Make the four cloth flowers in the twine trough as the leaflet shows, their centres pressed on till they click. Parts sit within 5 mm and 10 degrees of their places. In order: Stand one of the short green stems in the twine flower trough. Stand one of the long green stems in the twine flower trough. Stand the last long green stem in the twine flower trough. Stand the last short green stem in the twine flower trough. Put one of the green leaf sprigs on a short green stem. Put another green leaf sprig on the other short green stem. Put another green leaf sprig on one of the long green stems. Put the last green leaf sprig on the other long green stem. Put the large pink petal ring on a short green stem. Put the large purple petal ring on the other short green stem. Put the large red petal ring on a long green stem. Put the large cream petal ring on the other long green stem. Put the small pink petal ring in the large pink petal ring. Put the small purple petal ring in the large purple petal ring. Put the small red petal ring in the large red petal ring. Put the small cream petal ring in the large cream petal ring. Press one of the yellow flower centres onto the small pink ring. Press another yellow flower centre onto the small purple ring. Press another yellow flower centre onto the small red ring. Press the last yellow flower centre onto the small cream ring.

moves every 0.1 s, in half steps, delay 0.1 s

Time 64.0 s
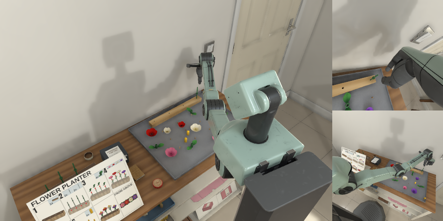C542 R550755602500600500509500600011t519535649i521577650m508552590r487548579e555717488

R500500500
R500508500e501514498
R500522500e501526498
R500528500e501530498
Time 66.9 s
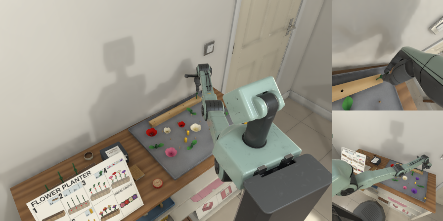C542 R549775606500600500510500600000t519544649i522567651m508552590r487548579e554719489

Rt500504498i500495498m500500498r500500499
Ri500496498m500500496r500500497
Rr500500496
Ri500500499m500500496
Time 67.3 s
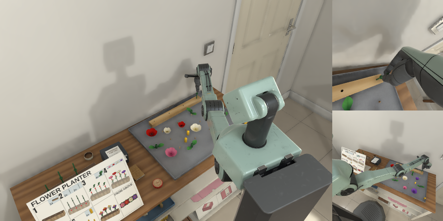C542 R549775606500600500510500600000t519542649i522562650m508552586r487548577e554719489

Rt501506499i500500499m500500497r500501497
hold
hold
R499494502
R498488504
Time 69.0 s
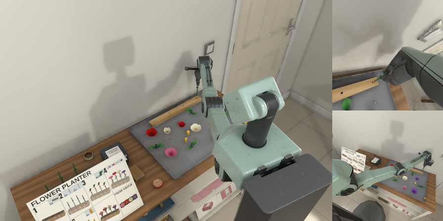C542 R548763606500600500510500600000t519542649i522563650m508552583r487549573e554714490

R500478500e500478500
R500464500e500464500
R501454498e500456500
R501444498e502452501
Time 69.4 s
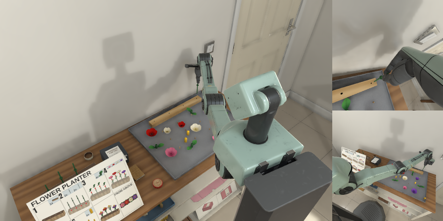C542 R549755606500600500510500600000t519542649i522563650m508552583r487549573e554707490

R500446500e500450500
R500454500e500452500
R498456499e500454500
R500454500e500456500
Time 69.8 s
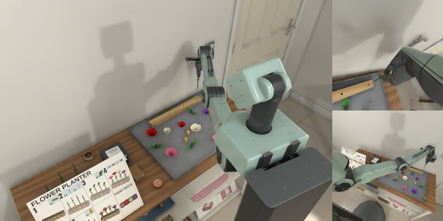C542 R549744606500600500510500600000t519542649i522563650m508552583r487549573e554697490

R500456500e500456500
R501456498e500456500
R500460500e500456500
R500470500e500460500
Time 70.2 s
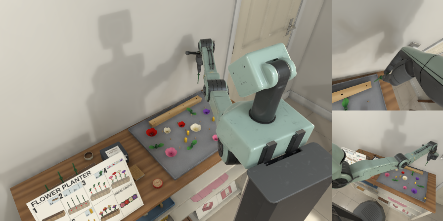C542 R549735606500600500510500600000t519542649i522563650m508552583r487549573e554687490

R500484500
hold
hold
hold
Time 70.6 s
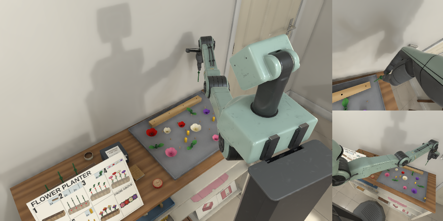C542 R549733606500600500510500600000t519542649i522563650m508552583r487549573e554684490

hold
R499498497
R495498493
R487498486
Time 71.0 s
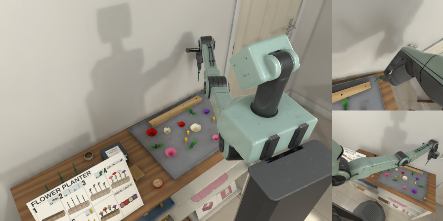C542 R548733606500600500510500600000t519542649i522563650m508552583r487549573e554686490

R475494475
R466492463
R455492453
R449490447
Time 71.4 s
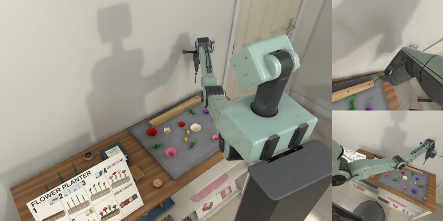C542 R541731598500600501510499600000t519542649i522563650m508552583r487549573e550700485

R438490439
R423488428
R411490422497502501500
R404490420
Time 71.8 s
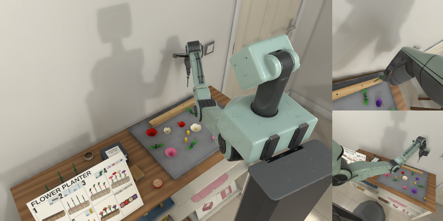C542 R528729586499600502510498599000t519542649i522563650m508552583r487549573e544710480

R400494420496502498500
R400496420496502498500
R402500421
R403502420497502501500
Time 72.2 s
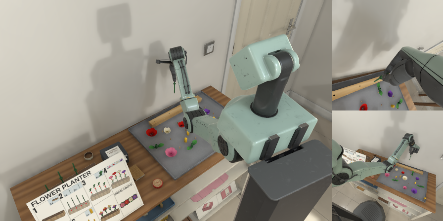C542 R507728568500600501512499599000t519542649i522563650m508552583r487549573e532720471

R403506415
R406508414498502499500
R408508413498504499500
R409510412
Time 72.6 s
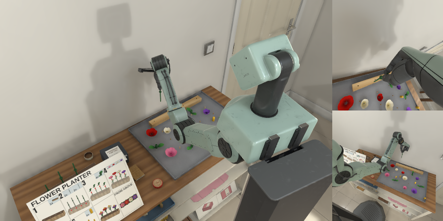C542 R486729550500600501514499599000t519542649i522563650m508552583r487549573e520726461

R410510410498502499500
R410512410498502499500
R410514410498504499500
R412518411
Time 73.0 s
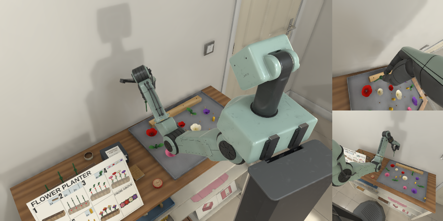C542 R467732530500600501516499599000t519542649i522563650m508552583r487549573e510730450

R411518413500502500500
R410518414499502502500
R410520414497502501500
R409522416498502499500
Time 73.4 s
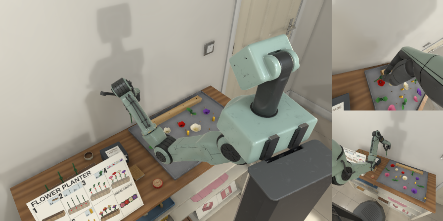C542 R447736511499600501518499598000t519542649i522563650m508552583r487549573e500732438

R411526417500502500500
R411528417500502500500
R414528415499502502500
R422530409499502502500
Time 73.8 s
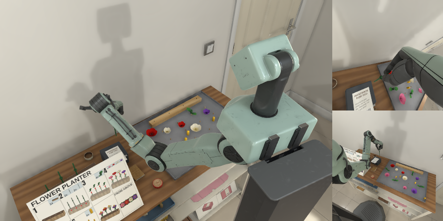C542 R425742490500600501520499598000t519542649i522563650m508552583r487549573e489730425

R428534406
R434534405500502500500
R441532408
R450530416
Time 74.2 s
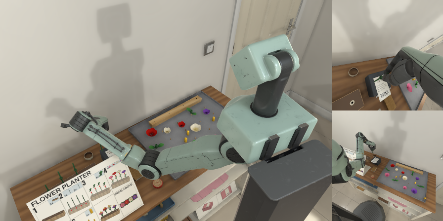C542 R410750469500600502522498598000t519542649i522563650m508552583r487549573e483728414

R461524429
R473520442
R480514457
R488508473
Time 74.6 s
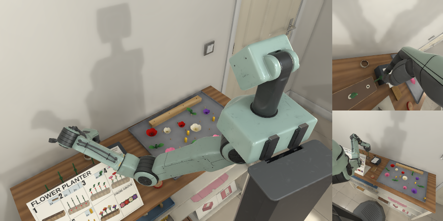C542 R404755456500600502522498598000t519542649i522563650m508552583r487549573e480727407

R493504487
hold
hold
hold
hold
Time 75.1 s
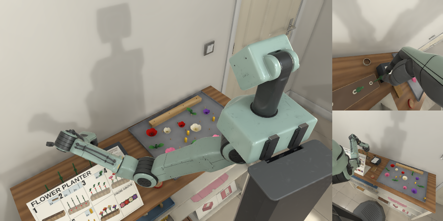C542 R403755454500600501522499598000t519542649i522563650m508552583r487549573e480727406

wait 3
R500506500
R496514500
R494518499
R495520497
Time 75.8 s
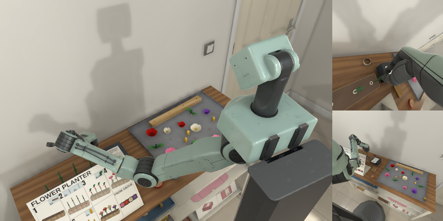C542 R402757454500600501522499598000t519542649i522563650m508552583r487549573e480727406

R498518499
R502514501
R504510502
R504510502
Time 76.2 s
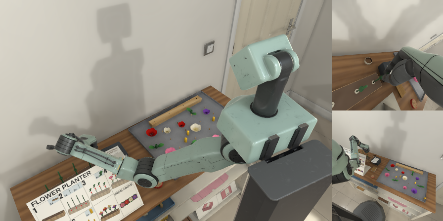C542 R402760454500600501522499598000t519542649i522563650m508552583r487549573e480727406

R503510504
R502512501
hold
hold
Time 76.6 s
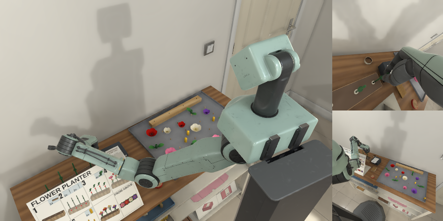C542 R402762454500600501522499598000t519542649i522563650m508552583r487549573e481728406

hold
hold
hold
R498496499503502499500
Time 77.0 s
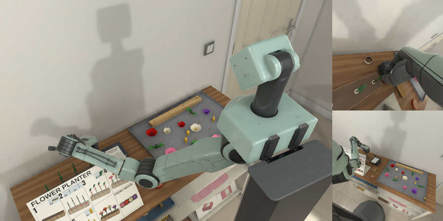C542 R402763454500600501522499598000t519542649i522563650m508552583r487549573e481728406

R497488496
R498476495505500498500
R500470496506500497500
R503476499505500496500
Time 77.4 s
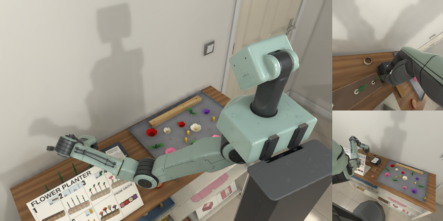C542 R402760454501600504522496597000t519542649i522563650m508552583r487549573e480728405

R504484505
R503492506
hold
hold
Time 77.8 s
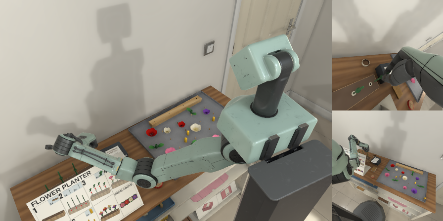C542 R402756454503600506522494597000t519542649i522563650m508552583r487549573e479727405

hold
R497504496
R494508494
R491514491
R491518488
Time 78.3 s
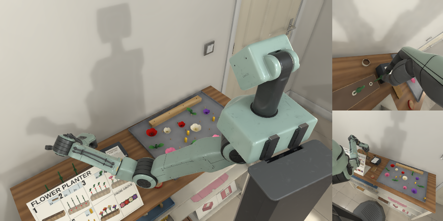C542 R402757454503600506522494597000t519542649i522563650m508552583r487549573e479726405

R491518491
R496514495
R500512500
R504512502
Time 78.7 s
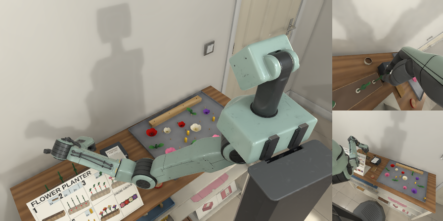C542 R400761452503600506522494597000t519542649i522563650m508552583r487549573e478726404

R504510505
R503508504
R502508501
R502508501
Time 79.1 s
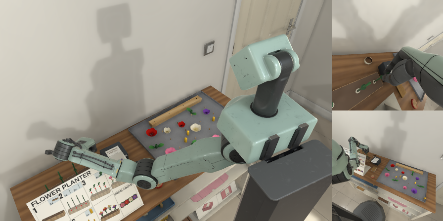C542 R401763453503600506522494597000t519542649i522563650m508552583r487549573e479727404

hold
R500502500
hold
hold
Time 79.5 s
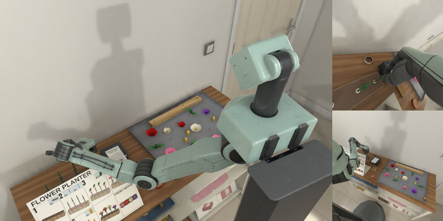C542 R401764453503600506522494597000t519542649i522563650m508552583r487549573e480727404

R502506501499500502500
R504514502498500504500
R504522505496500503500
R503524506494500503500
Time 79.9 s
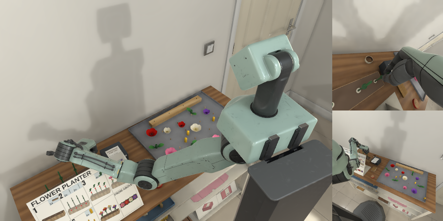C542 R401766453501600505522495597000t519542649i522563650m508552583r487549573e480728404

R503522504
R502518501
R500516500
R498514499
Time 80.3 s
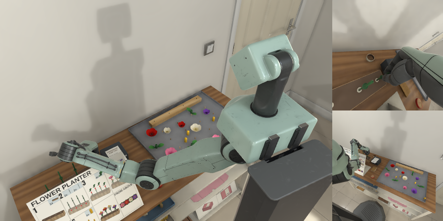C542 R401771453500600502522498597000t519542649i522563650m508552583r487549573e482730405

hold
hold
hold
Rt501505499i500502500
Rt500502499i500501500
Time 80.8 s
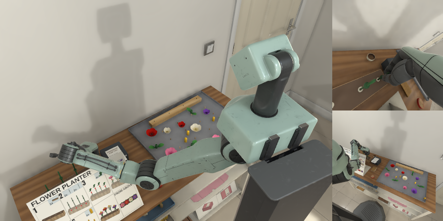C542 R401772453500600502522498597000t519542649i522563650m508552583r487549573e482730405

Rt500499500
hold
Ri499503501
Rt501500500
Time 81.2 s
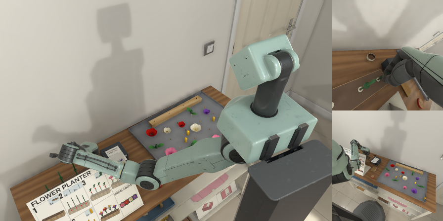C542 R401772453500600502522498597000t519540649i523561650m508552583r487549573e482730405

Rt500498499i499506501
Rt500495499i499509500m500500502r500500502
Rt500494500i498514501m500500504r500499504
Rt500497500m500500505r500499505
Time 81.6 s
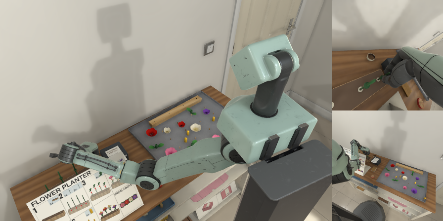C542 R401772453500600502522498597007t519536649i521571651m508552585r487549575e482730405

Rt501501500i500503499m500500503r500499504
Rt500503500m500500503r500500503
Rt500503500
hold
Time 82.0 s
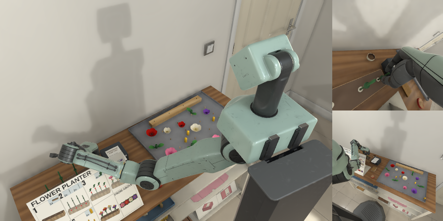C542 R401772453500600502522498597007t519537649i521574650m508552589r487548579e482730405

hold
Rt500501500
Rt500498500i500502500
R502490501t500495500i499505500
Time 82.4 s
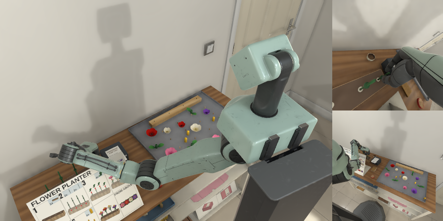C542 R401772453500600502522498597006t519538649i521574650m508552589r487548580e482730405

R502476501t500494500i499506500
R502454501
R508440502500498500500
R535456515500494500500
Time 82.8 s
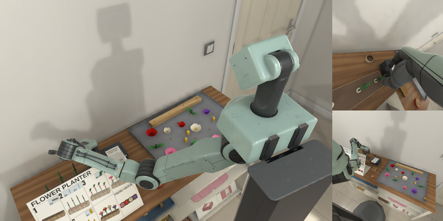C542 R402763453500600502522498598015t519532649i520580650m508552590r487548580e481729405

R566482529500492500500
R585496537500488500500
R593500542498482499500
R597506544499478497500
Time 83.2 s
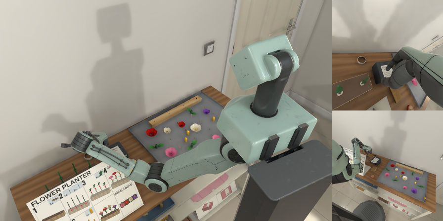C542 R419761461499600502512498599015t519532649i520580650m508552590r487548580e495741408

R603508545501476498500
R607508547499472497500
R610508549499468497500
R610512549498468499500
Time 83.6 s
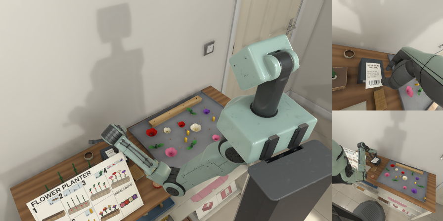C542 R439762470499600501493499600015t519532649i520580650m508552590r487548580e509751410

R607516550498468499500
R602524551500468500500
R592540557501470498500
R584554564501472498500
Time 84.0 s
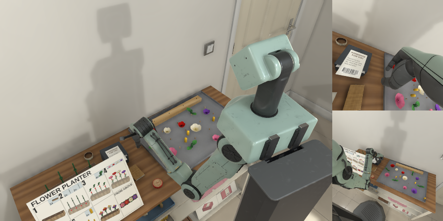C542 R462767481499600500469499595015t519532649i520580650m508552590r487548580e529759411

R576560569500474500500
R571556566500478500500
R563544555500486500500
R555532541500492500500
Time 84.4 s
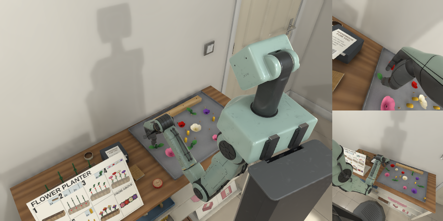C542 R480780496500600500451500587015t519532649i520580650m508552590r487548580e543762410

R538520526500494500500
R522510514
R511504506
hold
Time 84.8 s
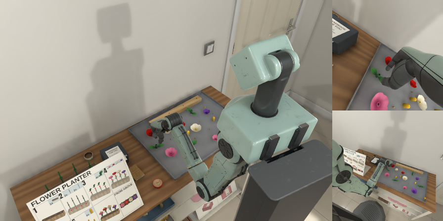C542 R486783500499600499448500586015t519532649i520580650m508552590r487548580e546762410

hold
R497500501
R495508502
R492518502501500498500
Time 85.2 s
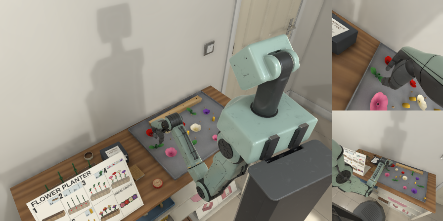C542 R486783501500600499449500586015t519532649i520580650m508552590r487548580e545762410

R488534505
R483546507
R486548504502500501500
R495542502
